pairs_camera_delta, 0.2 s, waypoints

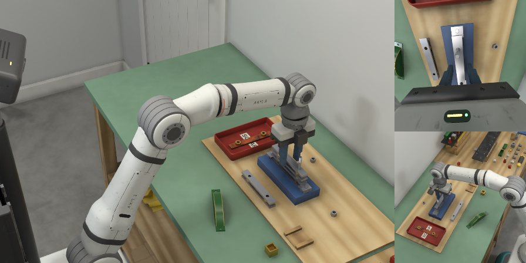R 251 73 1635, 0 79 61, 88 -29 37, 34. Base. Camera 1154, -1 -79 -62

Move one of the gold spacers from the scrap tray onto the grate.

position x=+0 y=-9 z=-7 rotation rx=+0.1 ry=+0.1 rz=-0.1 | base forward=+0 left=+0 turn_left=+0.0
